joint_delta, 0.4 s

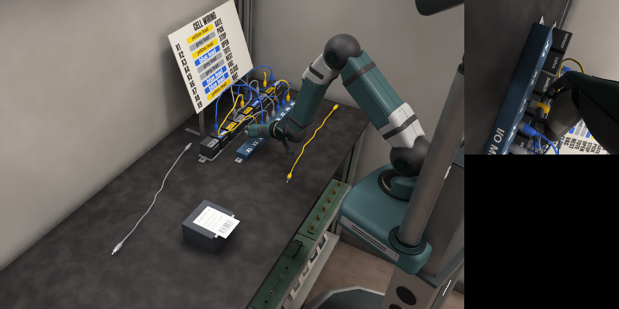R joints -4 45 121 -55 -73, 658 11 54, 72 -53 -45, 60 80 0, 2, tips 18 34 106, 19 57 108, 7 46 63. Torso joints 659. Base. Camera -303 957 1027, 59 -51 -63, -66 -76 0

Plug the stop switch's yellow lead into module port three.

R500527490485500499t503517490i503485490m500500500 B500500500
